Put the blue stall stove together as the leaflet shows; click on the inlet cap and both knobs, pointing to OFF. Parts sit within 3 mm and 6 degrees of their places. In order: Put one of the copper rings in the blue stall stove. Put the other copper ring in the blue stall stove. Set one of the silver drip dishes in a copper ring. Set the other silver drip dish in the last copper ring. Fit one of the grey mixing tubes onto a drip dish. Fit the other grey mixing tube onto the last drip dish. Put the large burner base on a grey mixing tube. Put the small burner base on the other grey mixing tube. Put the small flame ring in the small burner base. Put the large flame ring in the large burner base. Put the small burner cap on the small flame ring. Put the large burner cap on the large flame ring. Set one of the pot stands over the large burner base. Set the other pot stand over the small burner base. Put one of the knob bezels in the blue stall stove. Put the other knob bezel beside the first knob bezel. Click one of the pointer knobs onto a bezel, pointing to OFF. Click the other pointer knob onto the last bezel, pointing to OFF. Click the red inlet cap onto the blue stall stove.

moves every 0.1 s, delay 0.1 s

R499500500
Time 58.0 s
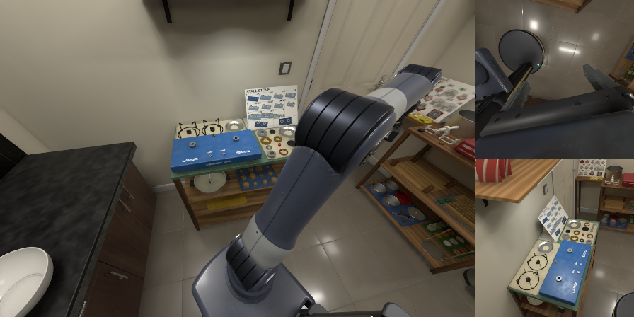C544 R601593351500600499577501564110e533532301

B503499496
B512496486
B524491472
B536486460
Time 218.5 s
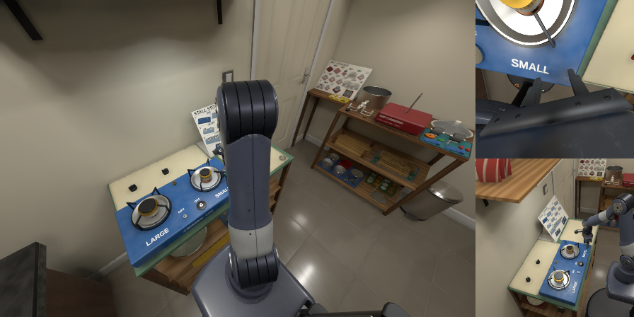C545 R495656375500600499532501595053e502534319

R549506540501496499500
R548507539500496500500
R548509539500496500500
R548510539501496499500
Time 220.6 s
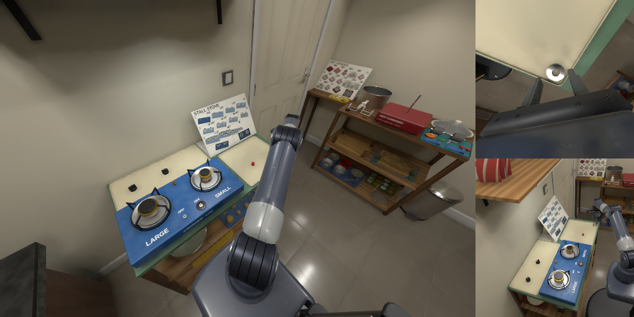C545 R567671434500600499512501599051e538584360

hold
hold
R500504500
R500514500
R499521499
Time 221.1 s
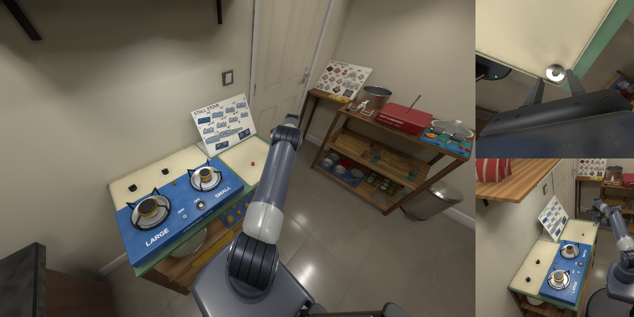C545 R567673434500600499512501599047e538586361

R499521499
R499516499
hold
hold
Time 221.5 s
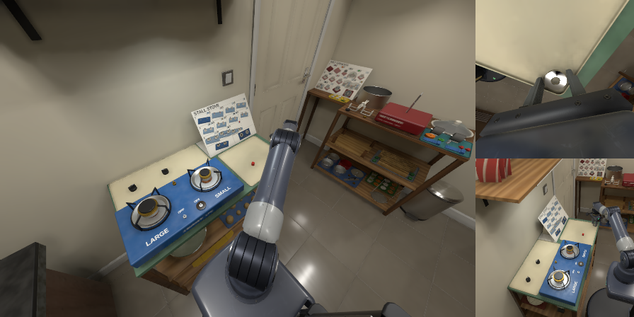C545 R567681434500600499512501599047e538589362

hold
hold
hold
R499498498
hold
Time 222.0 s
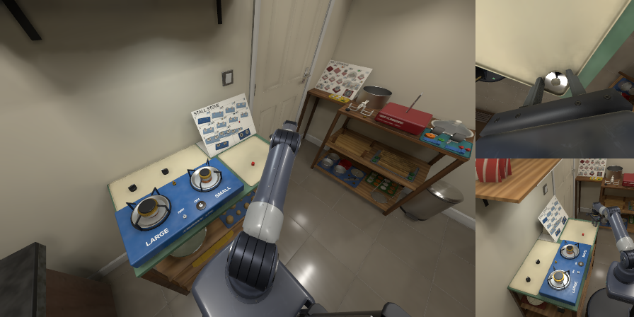C545 R567680434500600500512500599047e538589361

hold
hold
R500500499500500500484
hold
hold
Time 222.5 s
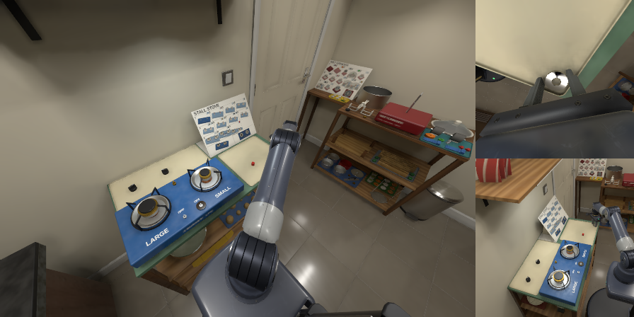C545 R567681434500600499512501599047e538589361

hold
hold
hold
hold
hold
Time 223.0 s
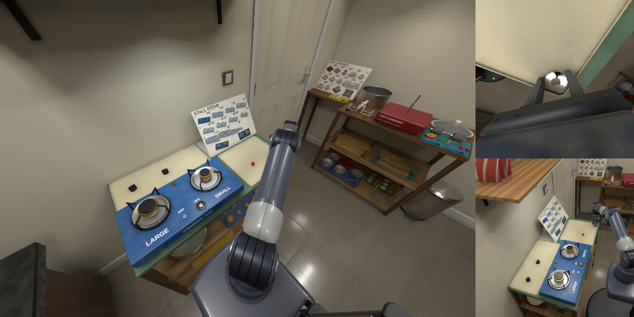C545 R567681434500600499512501599043e538589361

R499494499
R498485498
R493480494
R485480487500501500500
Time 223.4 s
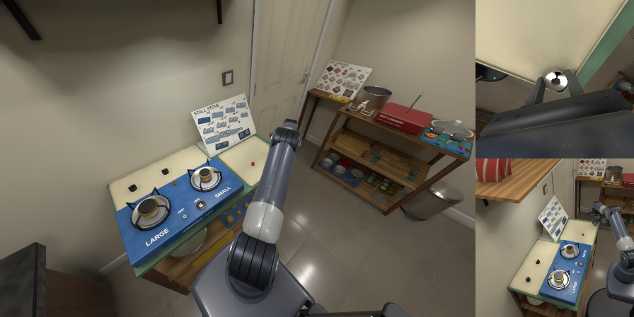C545 R566676433500600500512500599043e537584360

R475483479500502500500
R465485470500503500500
R457487464500504500500
R453487462500504500500
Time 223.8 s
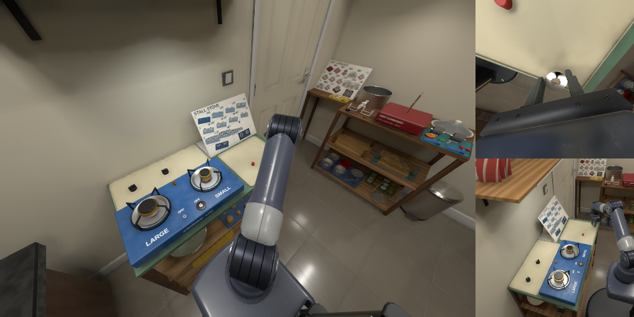C545 R552669422500600500517500599043e530566353

R453487461499504500500
R454487461499504501500
R453488461499504501500
R453488461499504500500
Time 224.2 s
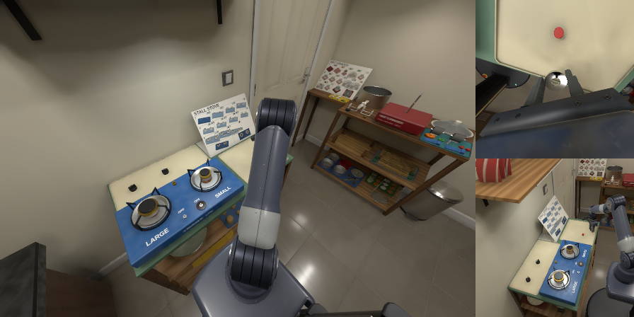C545 R531664405500600500523500597043e519550342

R454488462500504500500
R454488462500504501500
R454488461499504501500
R454489461499504501500
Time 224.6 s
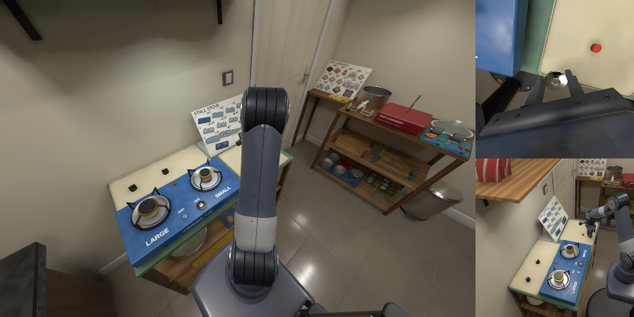C545 R511659388500600500528500596043e509539329

R453491462499504501500
R454493463500504500500
R454494462500504500500
R452494461499504501500
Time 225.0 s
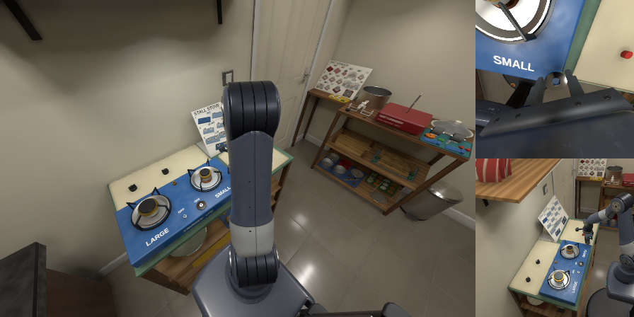C545 R491655372501600501534499594043e501533316

R453494462499504501500
R454494463499504501500
R452495461500505501500
R453495462500504501500
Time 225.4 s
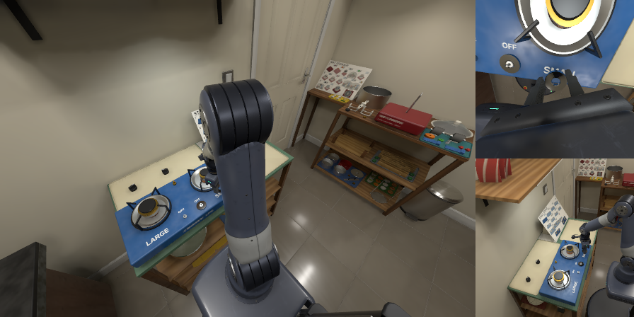C544 R471653355501600500541499591043e495530305

R453496462499504501500
R452498462499504501500
R454502464499504501500
R459506468499504501500
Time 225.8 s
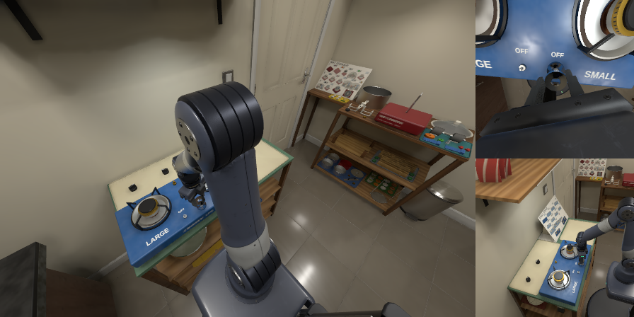C544 R451653339501600501546499589043e489529299

R466509474
R476508482499502501500
R486506490
R495503497
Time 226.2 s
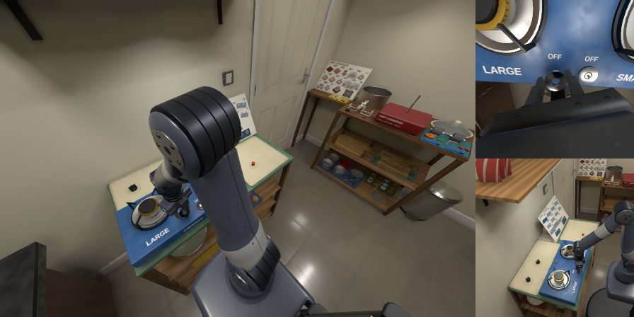C544 R440656330500600500549500587043e483531299

R499501500500500500500
hold
hold
R501500501
R502502501
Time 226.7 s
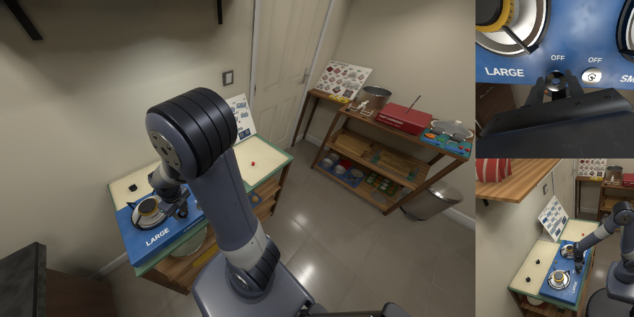C544 R440656330500600500549500587043e482531299

R502504501
R501505501
R501506501
R501505500
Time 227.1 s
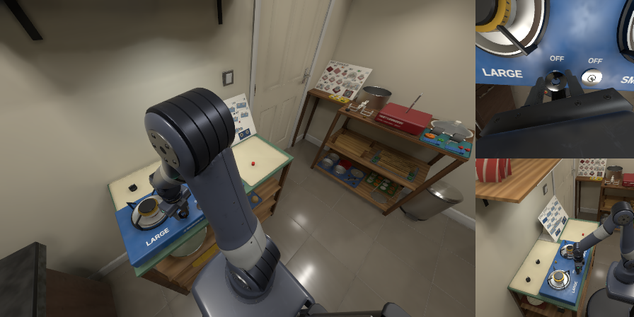C544 R440658331500600500549500587043e481532301

R501505500
R500505500
R500505500
R501505500
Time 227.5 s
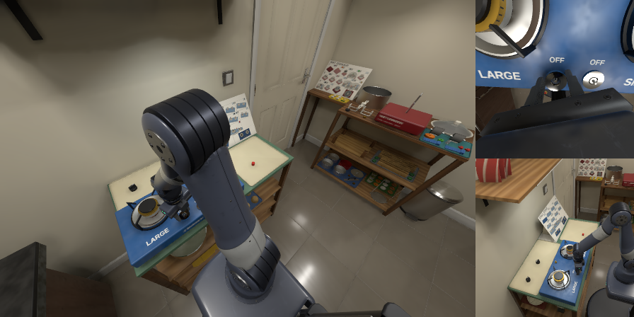C544 R440661331500600500549500587043e479533302

R501505500
R501505500
R501504500
hold
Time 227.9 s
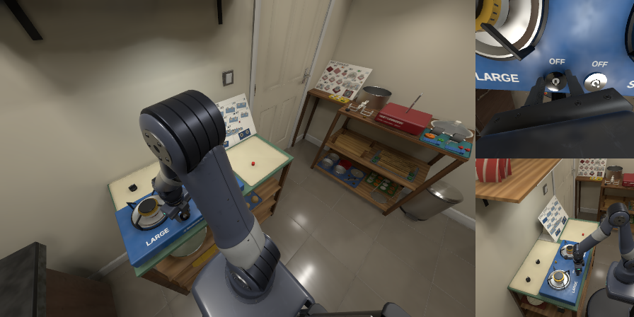C544 R440663331500600500549500587043e477534303

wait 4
R501500501
hold
hold
R501500501500500500510
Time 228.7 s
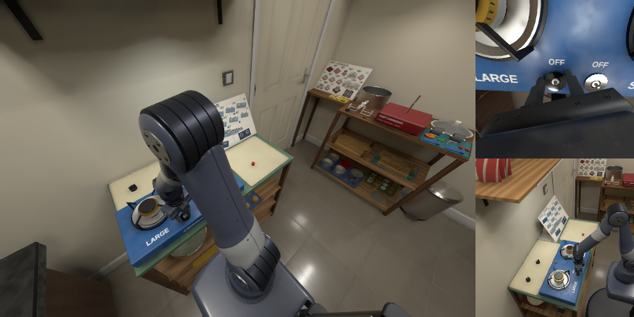C544 R440663331500600500549500587043e477534303

hold
hold
hold
R500498500
R499490500
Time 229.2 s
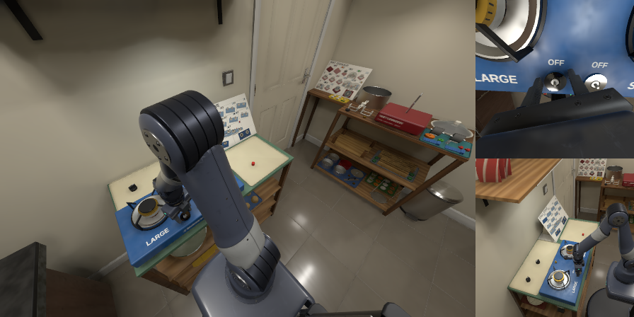C544 R440664331500600500549500587053e477534303

R497479501500502500500
R490465506500507500500
R480457511499512501500
R468459517498517501500
